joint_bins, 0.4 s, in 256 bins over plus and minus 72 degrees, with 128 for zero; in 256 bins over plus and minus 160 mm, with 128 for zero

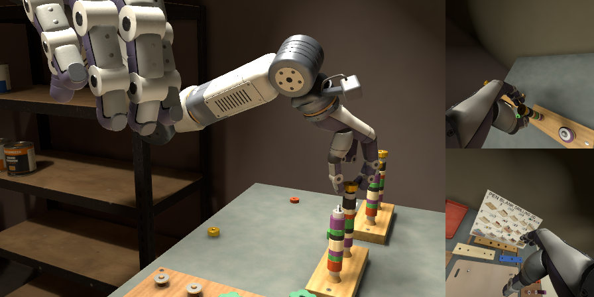R joints 79 6 -67 80 -140 94 -118, 633 53 355, 0 0 -100, 100 0 0, 96, tips 15 -12 123, 21 106 124, 4 106 125, -13 107 122, -28 104 102. L joints 20 32 6 89 -2 -93 58, 537 540 153, 2 -1 -100, -32 -95 0, 29, tips 15 -25 125, 23 -69 126, 7 -69 125, -10 -40 66, -22 -40 59. Torso joints 855. Camera 870 -72 387, -70 67 -25, 69 72 0

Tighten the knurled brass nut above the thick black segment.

128 128 128 128 128 128 128 255 128 128 128 128 128 128 128 128 128 128 128 128 128 128 128 142 119 127 111 108 111 155 50 128 124 128 128 133 128 128 132 128 128 128 128 128 128 128 128
